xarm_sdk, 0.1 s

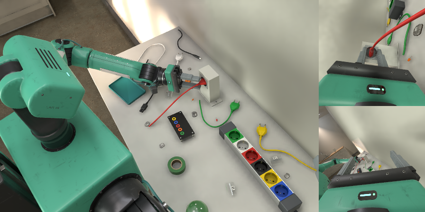R 453 -451 360, 65 76 -7, 71 -64 -30, 110. L 571 119 100, 46 -89 1, 0 -1 -100, 32. Camera 62 -487 944, 30 57 -76, 76 -63 -17
right.set_servo_cartesian([453.3, -451.2, 360.1, -103.3, -72.2, -27.8])
right.set_gripper_position(850)
left.set_servo_cartesian([571.1, 118.9, 99.9, -89.5, 0.0, -152.8])
left.set_gripper_position(244)

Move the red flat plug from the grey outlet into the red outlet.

right.set_servo_cartesian([453.0, -451.1, 360.0, -103.3, -72.2, -27.8])
left.set_servo_cartesian([575.0, 109.7, 99.1, -89.7, -0.1, -152.9])
left.set_gripper_position(214)
